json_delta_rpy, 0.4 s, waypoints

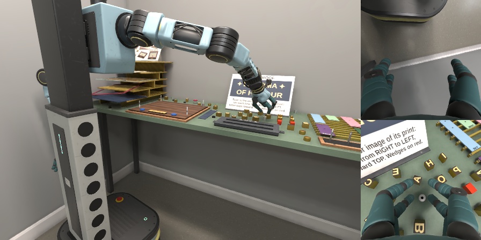R 612 -548 861, 62 -22 -75, -34 -94 -1, 27, tips 18 -22 131, 19 21 131, -19 22 131, -19 -22 131. L -41 357 480, -19 0 -98, -98 0 19, 112, tips 19 66 131, 19 -66 131, -19 -66 131, -19 66 131. Base. Camera -405 -775 1074, 76 59 -29, 62 -79 2

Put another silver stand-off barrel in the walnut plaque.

{"right": {"position": {"x": 0.2, "y": -2.7, "z": -28.8}, "rotation": {"roll": -0.3, "pitch": -0.1, "yaw": 0.0}, "grip": 0.25, "thumb": {"thumb_x": 0.0, "thumb_y": -0.2, "thumb_z": 0.0}, "index": {"index_x": 0.0, "index_y": 0.3, "index_z": 0.1}, "middle": {"middle_x": 0.0, "middle_y": 0.3, "middle_z": 0.1}, "ring": {"ring_x": 0.0, "ring_y": 0.2, "ring_z": 0.1}}, "left": {"position": {"x": -0.1, "y": 0.1, "z": -0.1}, "rotation": {"roll": -0.1, "pitch": 0.0, "yaw": 0.0}}, "base": {"forward": 0.1, "left": -0.2, "turn_left": 0.0}}
